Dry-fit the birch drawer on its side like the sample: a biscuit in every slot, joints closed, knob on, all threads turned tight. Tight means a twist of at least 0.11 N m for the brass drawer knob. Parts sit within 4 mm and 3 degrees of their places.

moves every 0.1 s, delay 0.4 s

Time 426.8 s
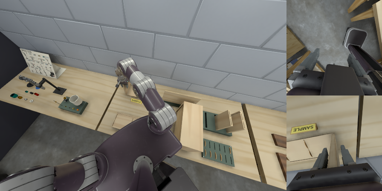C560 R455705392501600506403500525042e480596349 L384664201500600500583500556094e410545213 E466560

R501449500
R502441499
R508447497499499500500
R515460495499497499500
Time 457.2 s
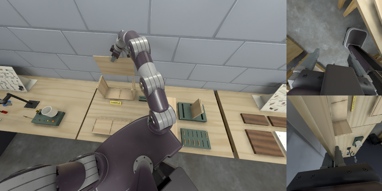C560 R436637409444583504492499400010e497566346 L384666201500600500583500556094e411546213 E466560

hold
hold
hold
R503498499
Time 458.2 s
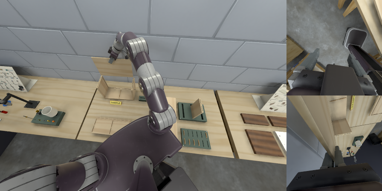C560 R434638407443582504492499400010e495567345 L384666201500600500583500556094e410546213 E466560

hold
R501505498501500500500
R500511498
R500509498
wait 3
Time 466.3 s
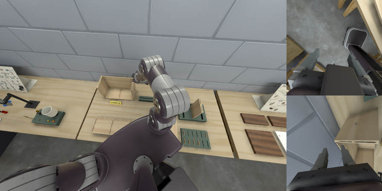C560 R484671395476575561464551422042e510571322 L384666201500600500583500556094e410546213 E466560

R530503485481506495500
R535502481479507495500
R542502478480509496500
R550502476484512497500
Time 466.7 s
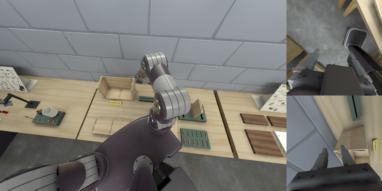C560 R494673389487588546463539416042e512567322 L384666201500600500583500556094e410547213 E466560

R559502472489515498500
R566501470493518499500
R571501468495521500500
R572501468496523501500
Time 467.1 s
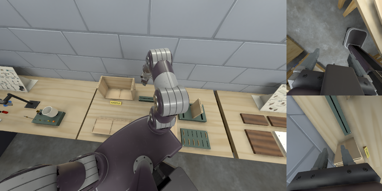C560 R509674381496598521455517413042e517564324 L384666201500600500583500556094e410547213 E466560

R571501468497525501500
R571501468498525500500
R571501468498525500500
R571501468498525500500
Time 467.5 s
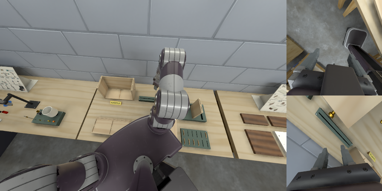C560 R536675368499599512433509426042e528561321 L384666201500600500583500556094e410547213 E466560

R571501468498524500500
R571501469499523500500
R571501469499522501500
R572501468498521501500
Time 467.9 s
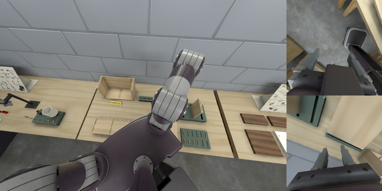C560 R564675355500599510411505454042e541560316 L384666201500600500583500556094e410547213 E466560

R571501468498519500500
R569501469498517500500
R559503473499514499500
R547507479499510499500
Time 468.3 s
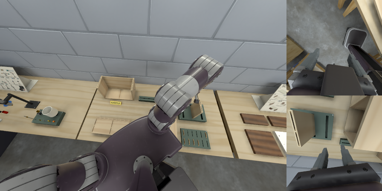C560 R593676342500600509401501484042e556563311 L384666201500600500583500556094e410547213 E466560

R530514486499506499500
R516520493499503499500
R506516497
hold
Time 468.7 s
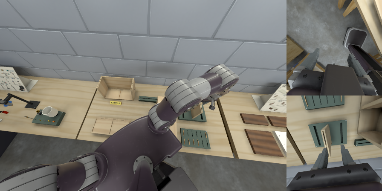C560 R618677330500600508400499506042e571569307 L383666201500600500583500556094e409547213 E466560

R500500500
hold
hold
hold
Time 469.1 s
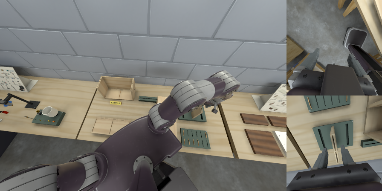C560 R624683328500600508400499510042e577576306 L383666201500600500583500556094e409547213 E466560

hold
R499500501
R498500502
hold
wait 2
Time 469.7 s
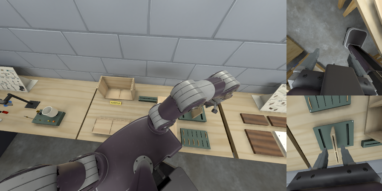C560 R624683328501600507400500510042e577576306 L383666201500600500583500556094e409547213 E466560

R498514495500501500500
R497531490499502500500
R497544489
R498547490
R499543493
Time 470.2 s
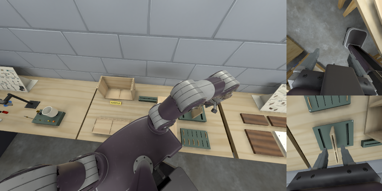C560 R624683328501600507400500510042e577576306 L383666201500600500583500556094e409547213 E466560

R499534497
R499519499
hold
hold
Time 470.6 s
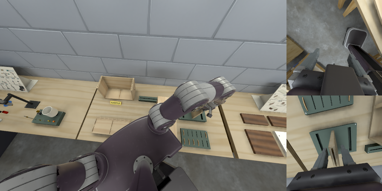C560 R623700324500600506401499511042e582587306 L383666201500600500583500556094e409547213 E466560

R499499501501500500460
R500499501501500500460
R500499500500500500470
hold
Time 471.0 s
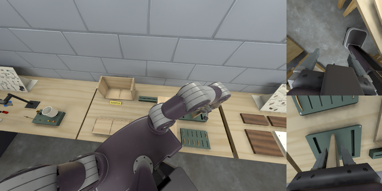C560 R623709323500600506401500511042e584594306 L383666201500600500583500556094e409547213 E466560

R499497500
R499486500
R499474501
R499469501
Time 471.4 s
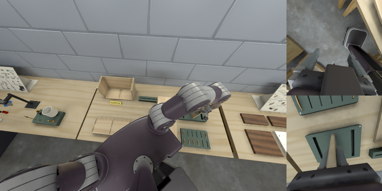C560 R623709323500600507401499511019e584594306 L383666201500600500583500556094e409547213 E466560

R499471500
R499481500
hold
hold
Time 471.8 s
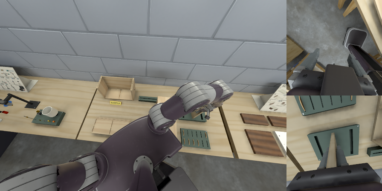C560 R623702323500600507401500511019e583590305 L383666201500600500583500556094e409547213 E466560

hold
R492484502
R484469504
R475453506
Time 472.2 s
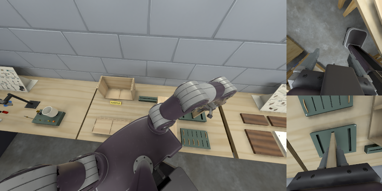C560 R623696323500600507401499511019e581584305 L383666201500600500583500556094e409547213 E466560

R470443508
R467437509
R465436509
R464438509500499501500
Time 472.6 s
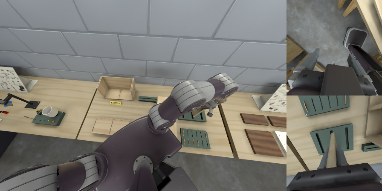C560 R619689324501600507401500511019e577579305 L383666201500600500583500556094e409547213 E466560

R463443510
R458451511
R452460513
R446471515
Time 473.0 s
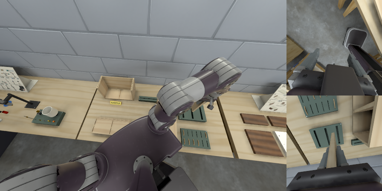C560 R606663328501600507401501511019e562559303 L384666201500600500583500556094e409547213 E466560

R441481517
R436490518
R433496519
R431499520
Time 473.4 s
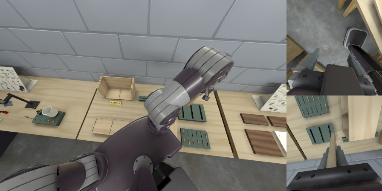C560 R589644333502600506401501510019e544546298 L384666201500600500583500556094e409547213 E466560

R430500520501499502500
R430500520
R431500520
R431499520
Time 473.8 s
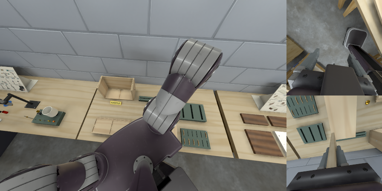C560 R562641341502600506401501510019e531539294 L384666201500600500583500556094e410547213 E466560

R431499520
R431499520
R431499520
R431499521
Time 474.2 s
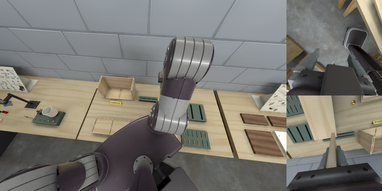C560 R534641349502600507400501510019e525537294 L384666201500600500583500556094e410547213 E466560

R430499521
R431501520
R434505519500499502500
R439513518
